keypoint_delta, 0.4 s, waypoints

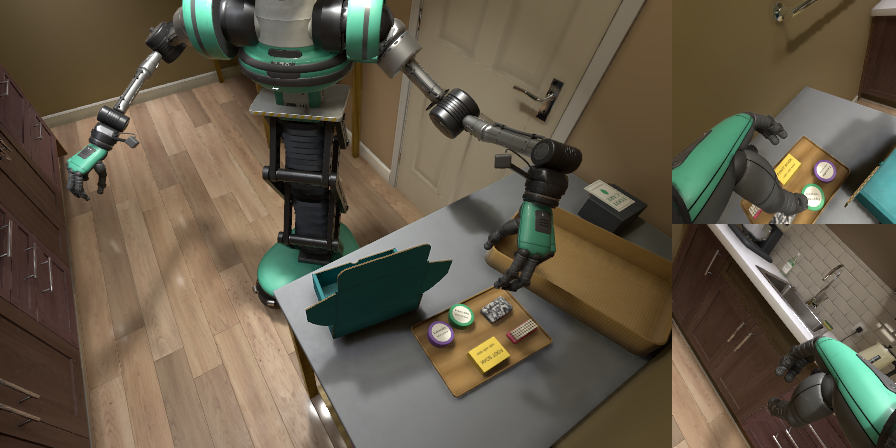R -720 718 745, -22 95 -23, -49 -32 -81, 27, tips 15 26 125, 24 68 125, 6 68 125, -10 40 66, -22 39 59. L 302 592 398, -34 94 0, -1 0 100, 76, tips 15 -1 124, 23 -93 125, 6 -92 125, -10 -40 66, -22 -39 60. Base. Camera 1693, -2 76 65, 100 2 0

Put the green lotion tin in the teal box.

R500608500497499499501503506t500499500i501499500m500500500r500500499l500500500 L500610500499499495499499504t500500500i499500500m500500500r500499500l501500500 B500500500
